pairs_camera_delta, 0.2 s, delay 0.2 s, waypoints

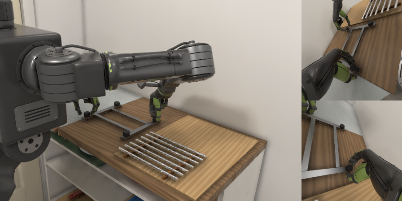R 21 63 1161, -4 93 36, -27 -36 89, 33, tips 15 23 124, 24 71 126, 7 71 125, -10 40 66, -21 39 60. L -267 46 1174, -4 93 36, -99 1 -14, 33, tips 15 -22 124, 24 -71 125, 6 -71 125, -10 -40 66, -21 -39 60. Base. Camera 524, 4 -93 -37

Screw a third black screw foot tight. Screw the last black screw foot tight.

R: position x=+2 y=+2 z=+1 rotation rx=+0.9 ry=-26.6 rz=-10.5 thumb thumb_x=+0 thumb_y=+0 thumb_z=+0 index index_x=+0 index_y=+1 index_z=+0 middle middle_x=+0 middle_y=+0 middle_z=+0 ring ring_x=+0 ring_y=+0 ring_z=+0 little little_x=+0 little_y=+0 little_z=-1 | L: position x=+2 y=+1 z=+1 rotation rx=+1.9 ry=-37.0 rz=-14.6 grip=-1 thumb thumb_x=+0 thumb_y=+1 thumb_z=+0 index index_x=+0 index_y=-1 index_z=+0 middle middle_x=+0 middle_y=+0 middle_z=+0 ring ring_x=+0 ring_y=+0 ring_z=+0 little little_x=+0 little_y=-1 little_z=-1 | base forward=+0 left=+0 turn_left=+0.1
